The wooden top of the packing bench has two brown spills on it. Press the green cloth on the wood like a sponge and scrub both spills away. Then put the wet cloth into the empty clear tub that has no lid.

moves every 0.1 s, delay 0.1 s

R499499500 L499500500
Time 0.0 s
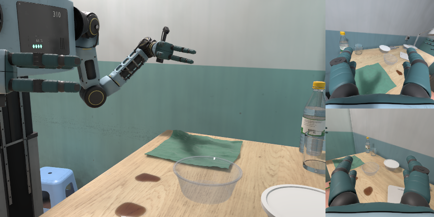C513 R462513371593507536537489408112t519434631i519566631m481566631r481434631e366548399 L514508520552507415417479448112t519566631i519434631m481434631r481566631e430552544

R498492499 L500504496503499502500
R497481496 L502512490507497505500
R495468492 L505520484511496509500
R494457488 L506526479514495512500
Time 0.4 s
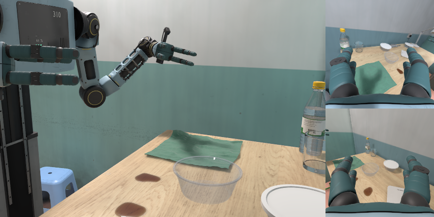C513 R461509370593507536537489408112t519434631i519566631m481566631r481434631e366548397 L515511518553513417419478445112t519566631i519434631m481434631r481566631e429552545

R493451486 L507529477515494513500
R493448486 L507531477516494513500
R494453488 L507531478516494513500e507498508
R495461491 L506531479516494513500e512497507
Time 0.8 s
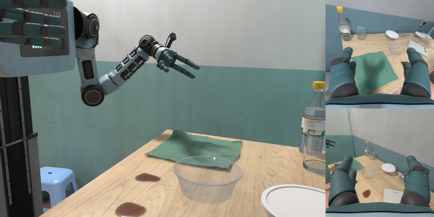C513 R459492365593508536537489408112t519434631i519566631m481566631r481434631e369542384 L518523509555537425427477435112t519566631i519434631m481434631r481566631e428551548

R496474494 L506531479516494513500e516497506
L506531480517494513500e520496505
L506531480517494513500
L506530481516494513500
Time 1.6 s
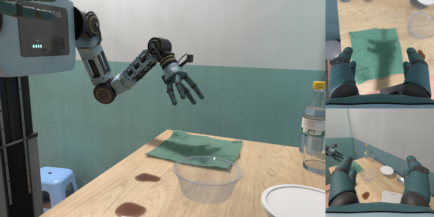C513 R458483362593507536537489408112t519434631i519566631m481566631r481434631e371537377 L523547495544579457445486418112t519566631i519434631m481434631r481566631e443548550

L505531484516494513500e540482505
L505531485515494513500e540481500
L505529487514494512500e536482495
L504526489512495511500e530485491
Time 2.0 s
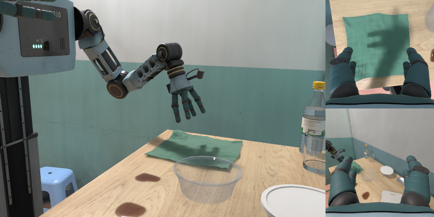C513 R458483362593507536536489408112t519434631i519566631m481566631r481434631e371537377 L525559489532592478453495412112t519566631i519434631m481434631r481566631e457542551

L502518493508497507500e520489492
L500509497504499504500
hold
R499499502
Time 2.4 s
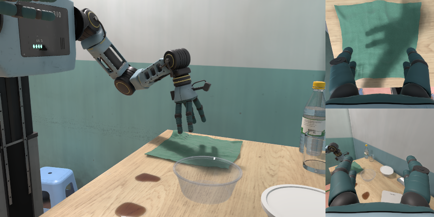C513 R458483362593507536537489408112t519434631i519566631m481566631r481434631e371537377 L526566487525596489457500410112t519566631i519434631m481434631r481566631e466538549

hold
hold
hold
hold
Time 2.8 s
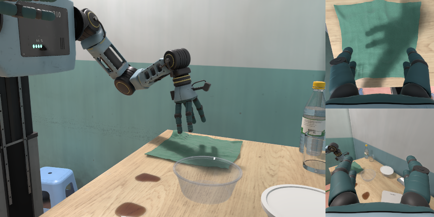C513 R458483362593507536537489408112t519434631i519566631m481566631r481434631e371537377 L526566487525596488457500410112t519566631i519434631m481434631r481566631e466538548

R498499502
hold
hold
hold
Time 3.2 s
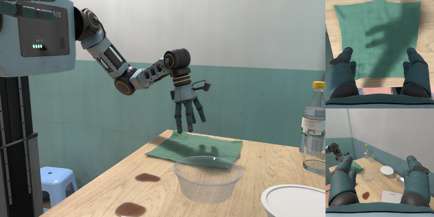C513 R458483362593507536537489408112t519434631i519566631m481566631r481434631e371537377 L526565487525596488457500410112t519566631i519434631m481434631r481566631e466538548

L499501501
L499509500502499504500e506496499
L499518499504499508500e512492497
L500526498506498513500e518488494
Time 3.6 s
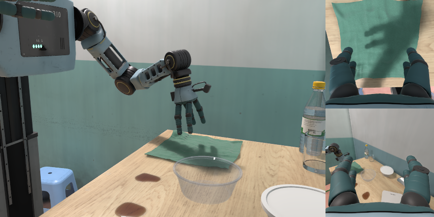C513 R458483362593507536537489408112t519434631i519566631m481566631r481434631e371537377 L526568486522597490457500410112t519566631i519434631m481434631r481566631e466538548

L500531498506498515500e520487490
L499530499506498514500e518488488
L499526500505498512500e513492487
L499518500503499507500
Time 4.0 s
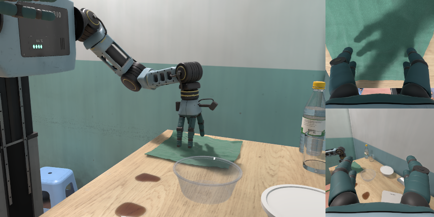C513 R458483362593507536537489408112t519434631i519566631m481566631r481434631e371537377 L525579485505600498459500409112t519566631i519434631m481434631r481566631e473533545

L499513500
L499510501
L499509501500500500500
hold
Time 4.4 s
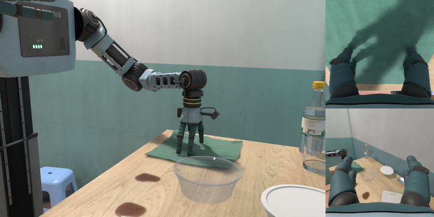C513 R458483362593507536537489408112t519434631i519566631m481566631r481434631e371537377 L525584485500600500460500408112t519566631i519434631m481434631r481566631e474533543

hold
hold
L499504501
L499505501
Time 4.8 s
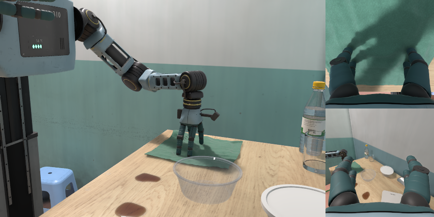C513 R458483362593507536537489408112t519434631i519566631m481566631r481434631e371537377 L525584485500600500460500408112t519566631i519434631m481434631r481566631e474533543

L499505501
hold
hold
L500503501t500495500i500506500m500506500r500495500
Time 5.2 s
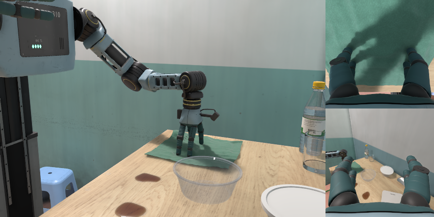C513 R458483362593507536537489408112t519434631i519566631m481566631r481434631e371537377 L525585485500600500460500408112t519566631i519433631m481433631r481566631e474533543

L500501501
L500500501t500494500r500494500
Lt500494501i500507501m500507501r500494501
L499500502t500494501i500507501m500507501r500494501
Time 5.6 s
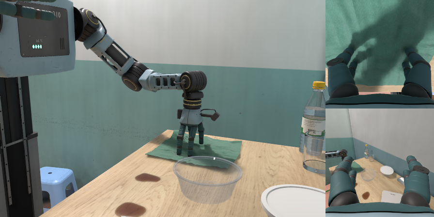C513 R458483362593507536537489408112t519434631i519566631m481566631r481434631e371537377 L525585485500600500460500408107t519561631i519438630m481438630r481562631e474533542

Lt500494500r500494500
Li500506500m500506500r500494500
Lt500495500i500505500m500506500r500495500
Lt500495500i500505500r500494500
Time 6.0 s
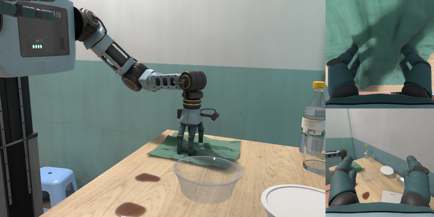C513 R458483362593507536537489408112t519434631i519566631m481566631r481434631e371537377 L525584485500600500460500408095t519555631i519444631m481444631r481556631e474533543

Lt500494500i500506500m500506500r500494500
Lt500494500i500506500m500506500r500494500
Lt500494500i500506500m500506500r500494500
Lt500494500i500506500m500506500r500494500
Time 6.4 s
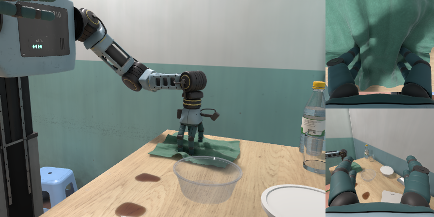C513 R458483362593507536537489408112t519434631i519566631m481566631r481434631e371537377 L525584485500600500460500408084t519549631i519449631m481449631r481551631e474533543

Lt500494500i500506500m500506500r500494500
Lt500494500i500506500m500506500r500494500
Lt500494501i500506501m500506501r500494501
Lt500494501i500507501m500507501r500494501
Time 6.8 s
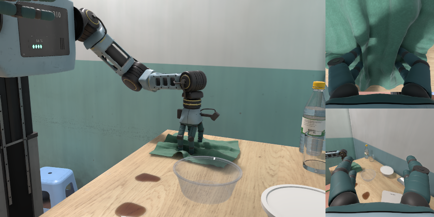C513 R458483362593507536537489408112t519434631i519566631m481566631r481434631e371537377 L525584485500600500460500408072t519543631i519455630m481455630r481545631e474533543

Lt500494500r500494500
Li500505500m500505500r500495500
Lt500495500i500505500m500505500r500495500
Lt500495500r500495500
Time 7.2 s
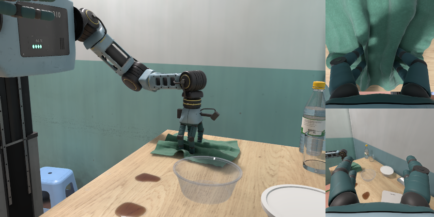C513 R458483362593507536537489408112t519434631i519566631m481566631r481434631e371537377 L525584485500600500460500408062t519538631i519459631m481460631r481539631e474533543

Lt500495500i500505500m500505500r500495500
Lt500495500i500505500m500505500r500495500
Lt500495500i500505500m500505500r500495500
Lt500495500i500505500m500505500r500495500
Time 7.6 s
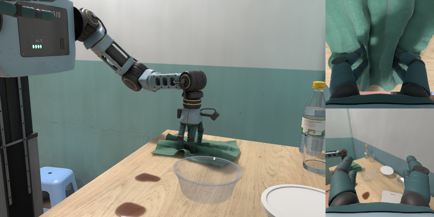C513 R458483362593507536537489408112t519434631i519566631m481566631r481434631e371537377 L525584485500600500460500408052t519532631i519464631m481464631r481535631e474533543

Lt500495500i500505500m500505500r500495500
Lt500495500i500505500m500505500r500495500
Lt500495500i500505500m500505500r500495500
Lt500495500i500505500m500505500r500495500
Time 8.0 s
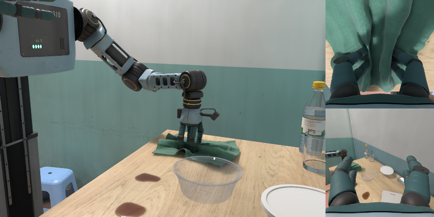C513 R458483362593507536537489408112t519434631i519566631m481566631r481434631e371537377 L525584485500600500460500408043t519527631i519468631m481468631r481530631e474533543

Lt500495500i500505500m500505500r500495500
Lt500495500i500505500m500505500r500495500
Lt500495500i500505500m500505500r500495500
Lt500495500i500505500m500505500r500495500
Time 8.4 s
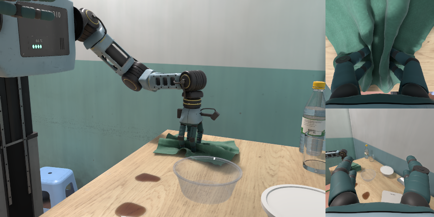C513 R458483362593507536537489408112t519434631i519566631m481566631r481434631e371537377 L525584485500600500460500408033t519521631i519472631m481472631r481525631e474533543

Lt500495500i500505500m500505500r500495500
Lt500495500i500505500m500505500r500495500
Lt500495500i500505500m500505500r500495500
Lt500495500i500505500m500505500r500495500
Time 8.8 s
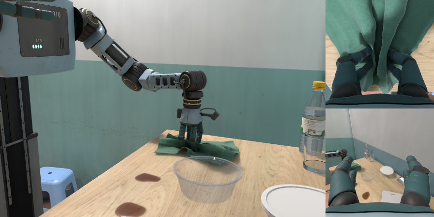C513 R458483362593507536537489408112t519434631i519566631m481566631r481434631e371537377 L525584485500600500460500408022t519515631i519477631m481477631r481520631e474533543

Lt500495500i500505500m500505500r500496500
Lt500495500i500505500m500505500r500496500
Lt500495500i500505500m500505500r500496500
Lt500495500i500506500m500505500r500495500
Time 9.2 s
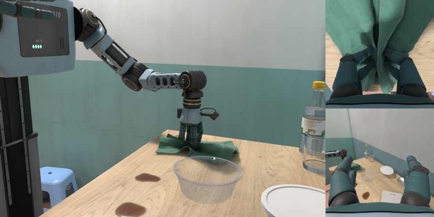C513 R458483362593507536537489408112t519434631i519566631m481566631r481434631e371537377 L525584485500600500460500408013t518510631i519481631m481482631r481515631e474533543

Lt500495500i500505500m500505500
Lt500495500i500505500m500505500r500496500
Lt500495500i500506500m500505500r500496500
Lt500498500m500505500r500496500
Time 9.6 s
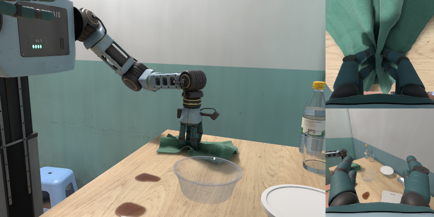C513 R458483362593507536537489408112t519434631i519566631m481566631r481434631e371537377 L525584485500600500460500408005t518505632i519484632m481488631r481511631e474533543

Lt500500499i500501499m500505500r500495500
Lm500506500r500495500
Lr500494500
Lt500496498i500507498m500507497r500493497
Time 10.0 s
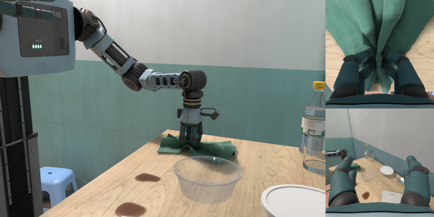C513 R458483362593507536537489408112t519434631i519566631m481566631r481434631e371537377 L525584485500600500460500408003t518505631i519485631m481490632r481509632e474533543

L499502501t500487493i500521490m500521488r500479488
L498493499499502499500t500479488i500532482m500533478r500468478
L496482497498504498500t500477485i500535477m500536474r500465474
L494467495497507496500e505491510
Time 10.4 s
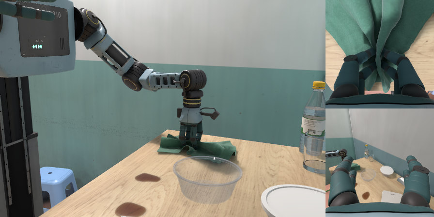C513 R458483362593507536537489408112t519434631i519566631m481566631r481434631e371537377 L525583485500600499459500409000t518503630i519487631m481491632r481507631e474533543

L492457493496509495500e508487512
L490452491495510495500
L488451489495511495500e510485508
L485454484495512495500e511484506
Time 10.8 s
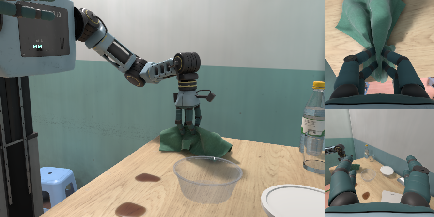C513 R458483362593507536537489408112t519434631i519566631m481566631r481434631e371537377 L522567482507600494449498414000t519503630i519487631m481491631r481507631e476529547

L482458480495513495500
L475465472494514495500
L469472464493515494500e509492491
L464482458493515494500e508495486
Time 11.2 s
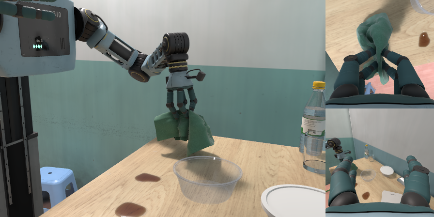C513 R458483362593507536537489408112t519434631i519566631m481566631r481434631e371537377 L516553473512598486435497424000t519503630i519487631m481491631r481507631e480525548

L462492455493514494500
L460499453494513494500
L460502452494513494500
L461503454494513494500
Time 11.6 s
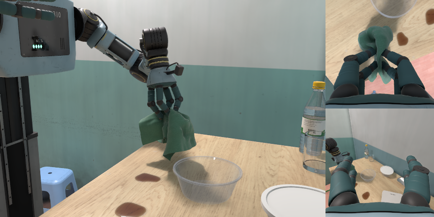C513 R458483362593507536537489408112t519434631i519566631m481566631r481434631e371537377 L502550456517596477423498436000t519503630i519487630m481491631r481507631e482524541

L463503457494512495500
L470502465495510496500e495508476
L478501475496507497500
L487501486497504498500
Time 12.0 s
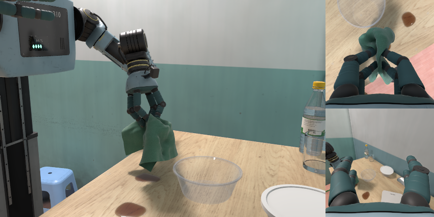C513 R458483362593507536537489408112t519434631i519566631m481566631r481434631e371537377 L490551441520593468415500448000t519503630i519488630m481491631r481507631e481527531

hold
L498500500499501500500
hold
hold
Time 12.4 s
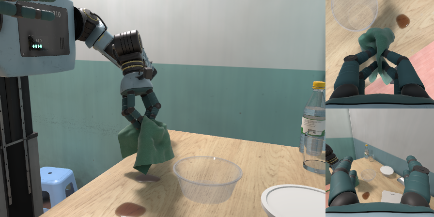C513 R458483362593507536537489408112t519434631i519566631m481566631r481434631e371537377 L488551438520592466414500450000t519503630i519488630m481491631r481507631e480528528

hold
hold
L499499502
L499499503
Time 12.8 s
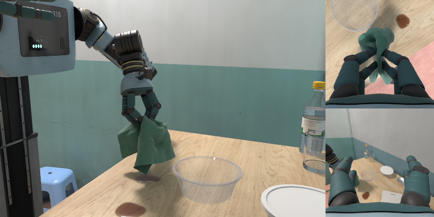C513 R458483362593507536537489408112t519434631i519566631m481566631r481434631e371537377 L488551438520592466413500450000t519503630i519488630m481491631r481507631e480528528

hold
hold
hold
hold
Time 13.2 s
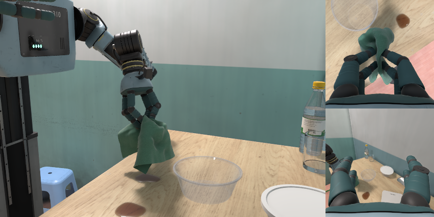C513 R458483362593507536537489408112t519434631i519566631m481566631r481434631e371537377 L488551438520592466413500450000t519503630i519488630m481491631r481507631e480528529

hold
hold
hold
hold
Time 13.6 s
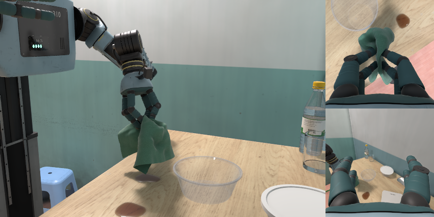C513 R458483362593507536537489408112t519434631i519566631m481566631r481434631e371537377 L488551438520592466413500450000t519503630i519488630m481491631r481507631e480528529

hold
hold
hold
L500508501
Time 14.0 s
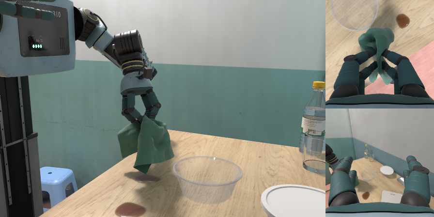C513 R458483362593507536537489408112t519434631i519566631m481566631r481434631e371537377 L488551438520592466413500450000t519503630i519488630m481491631r481507631e480528529

L500519501
L499532502
L499540502
L499545502
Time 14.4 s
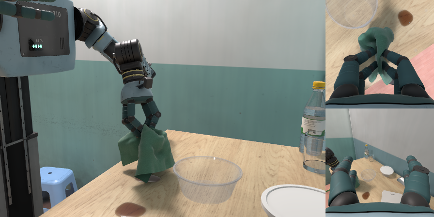C513 R458483362593507536537489408112t519434631i519566631m481566631r481434631e371537377 L488559438520592466413500450000t519503630i519488630m481491631r481507631e479529530

L499547502e487514507
L499543502
L499537501
L499529501
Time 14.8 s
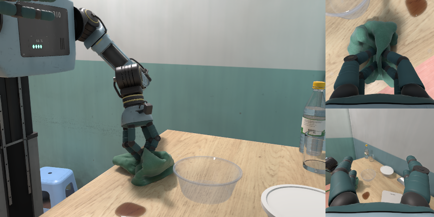C513 R458483362593507536537489408112t519434631i519566631m481566631r481434631e371537377 L488576438520592466414500450000t519503630i519488630m481491631r481507631e475534533

L497521499
L489512489
L481505477
L487504466499502500500
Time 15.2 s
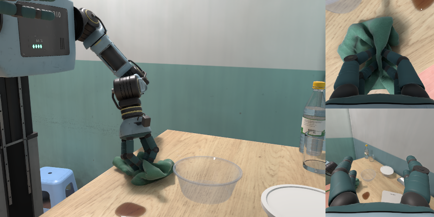C513 R458483363593507536537489408112t519434631i519566631m481566631r481434631e371537377 L486582436520592466414500450000t519503630i519488630m481491631r481507631e473536532

L501504461499504500500
L521504468
R501500500 L535504482
L540504503499499500500e506495501
